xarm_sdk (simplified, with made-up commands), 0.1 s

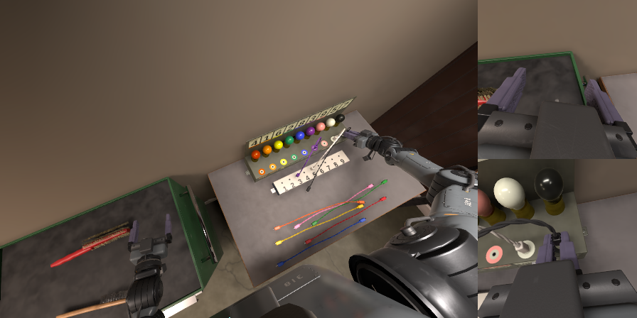R 383 -749 106, 79 1 -62, 0 -100 -2, 13. L 351 247 265, 91 -12 -40, -21 -96 -18, 94. Base. Head -25 68. Camera 211 -24 903, 33 -15 -93, -42 -91 0
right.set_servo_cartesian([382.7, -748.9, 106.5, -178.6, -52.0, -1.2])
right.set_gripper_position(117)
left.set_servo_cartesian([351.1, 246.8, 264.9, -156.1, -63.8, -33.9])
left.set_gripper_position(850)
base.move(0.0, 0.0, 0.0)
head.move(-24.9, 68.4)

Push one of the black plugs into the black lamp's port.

right.set_servo_cartesian([380.8, -747.4, 97.6, -178.5, -51.1, -1.3])
right.set_gripper_position(0)
left.set_servo_cartesian([351.2, 246.6, 264.9, -156.1, -63.8, -33.9])
head.move(-24.8, 68.4)
